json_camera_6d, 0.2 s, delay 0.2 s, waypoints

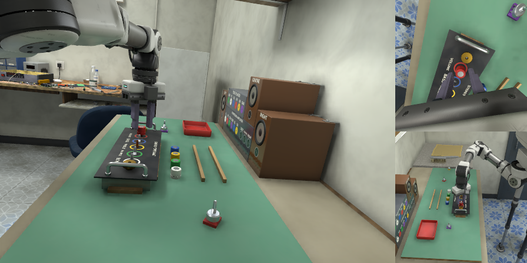R -159 -22 693, -11 96 27, 73 -10 68, 35. Base. Camera 272, 12 -95 -27
{"arm": {"position": [-0.159, -0.022, 0.693], "rotation": [-0.673, -0.273, 0.687, 0.731, -0.101, 0.675], "gripper": 0.035}, "base": [0.000, 0.000, 0.000]}

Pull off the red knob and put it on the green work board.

{"arm": {"position": [-0.160, -0.008, 0.697], "rotation": [-0.673, -0.280, 0.685, 0.730, -0.100, 0.676], "gripper": 0.035}, "base": [-0.001, 0.000, 0.000]}
